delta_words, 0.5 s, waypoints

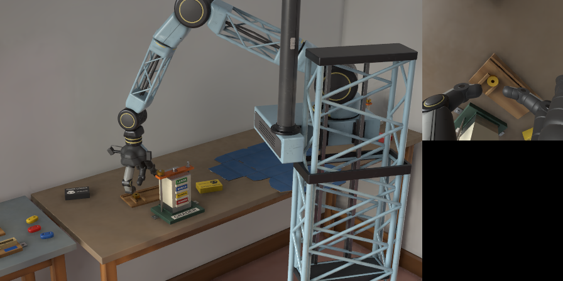R -278 1027 2058, 0 100 0, 30 0 95, 38, tips 0 -32 158, 30 125 157, 0 29 160, -30 119 162. Base. Camera 1078, 0 38 93, 100 0 0

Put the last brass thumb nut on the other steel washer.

R left 1 down 13 away 2 ccw 1 open 1t500500500i500500500m500499500r500502498 B500500500
